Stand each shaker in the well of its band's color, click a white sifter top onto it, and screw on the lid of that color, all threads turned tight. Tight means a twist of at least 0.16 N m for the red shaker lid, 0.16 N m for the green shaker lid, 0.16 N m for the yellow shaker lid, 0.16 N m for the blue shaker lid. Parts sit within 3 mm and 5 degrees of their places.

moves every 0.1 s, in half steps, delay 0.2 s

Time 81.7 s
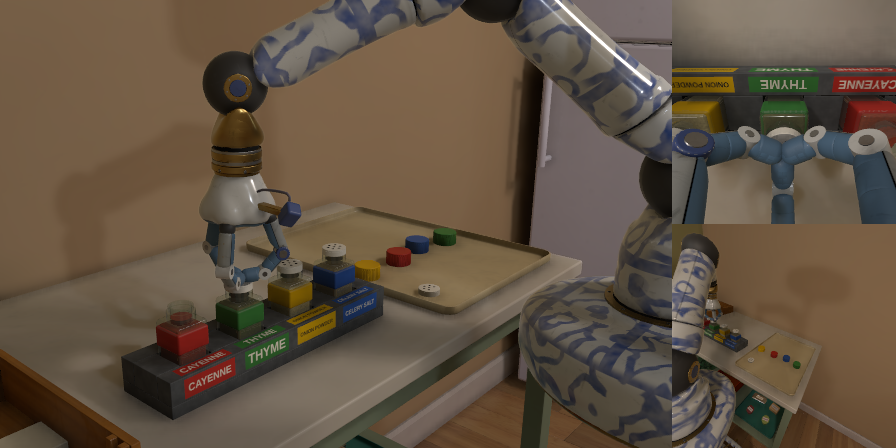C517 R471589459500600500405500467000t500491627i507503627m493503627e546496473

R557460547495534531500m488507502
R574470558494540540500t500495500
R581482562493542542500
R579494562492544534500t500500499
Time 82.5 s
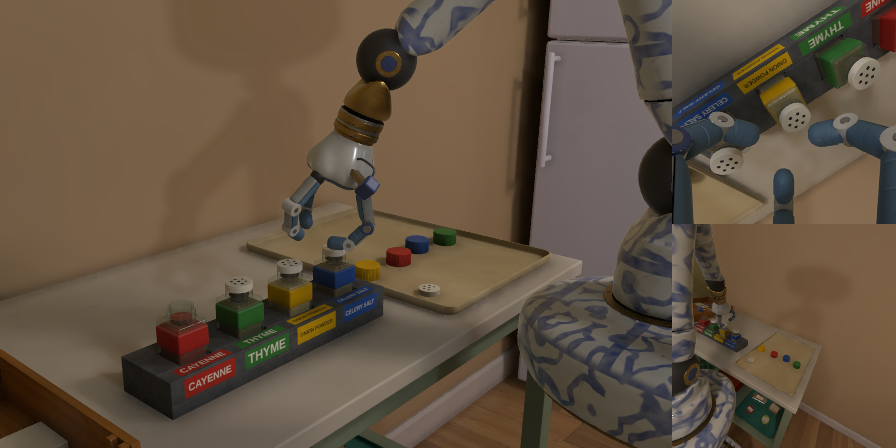C517 R493578477463593504408463515044t500470633i526515633m474515633e584471473

R574528564488552495500
R571534563486550490500
R569538564486550482500
R567544564482548472500
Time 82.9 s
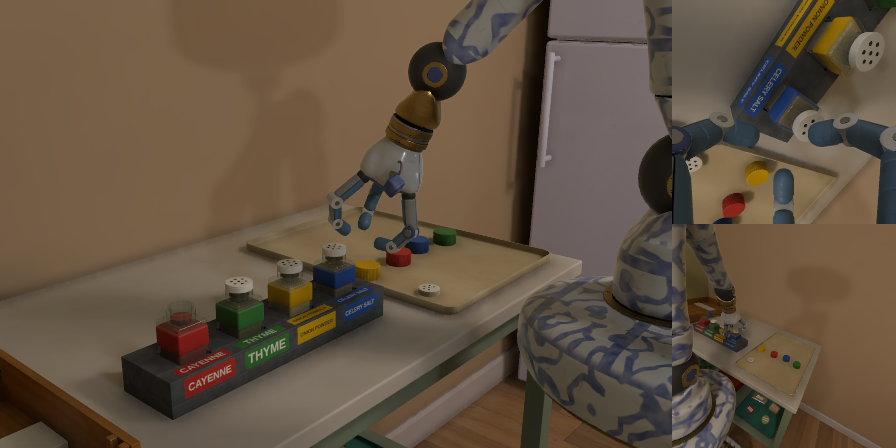C517 R512583494464593510425465557044t500470633i526515633m474515633e593469472

R565550563481546466500
R559556559483542468500
R554562550487538473500
R542562537490530482500
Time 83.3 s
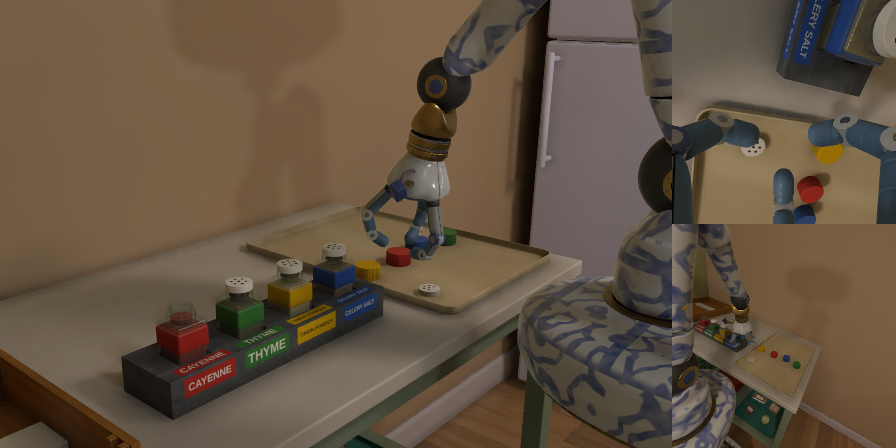C517 R526591505482598508444483581044t500470633i526515633m474515633e587471478

R522554522495518491500
R507538508501508497500
R503516501
hold
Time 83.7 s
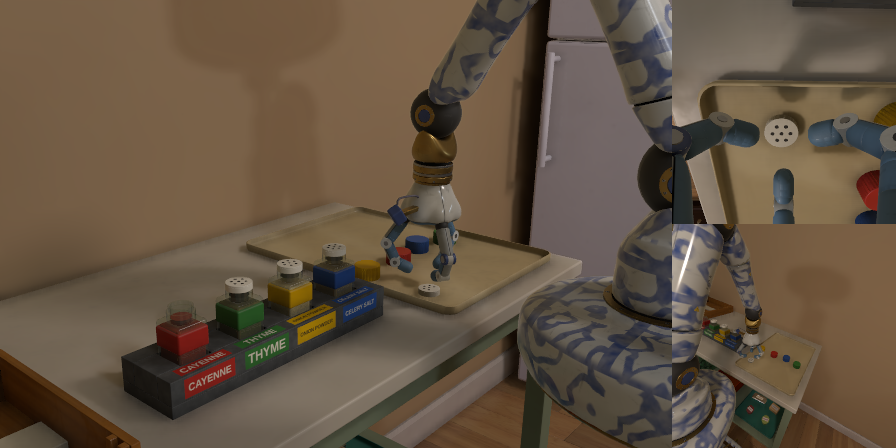C517 R537606515500600500466500594044t500470633i526515633m474515633e576477487

hold
hold
R502510499498500501500
R504520501
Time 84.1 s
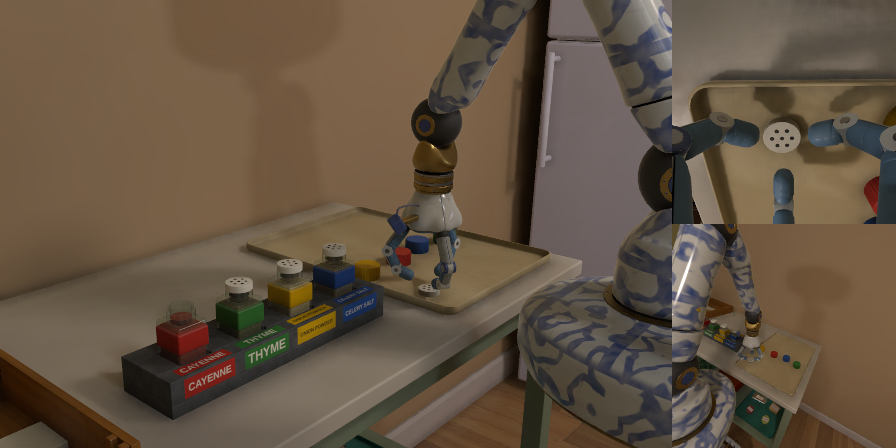C517 R537608515500600501467499595044t500470633i526515633m474515633e575477488

R503524501
R502522499t500504500i497499500m503499500
R500516500t500506500i495498500m505498500
R500510500t500506500m505498500
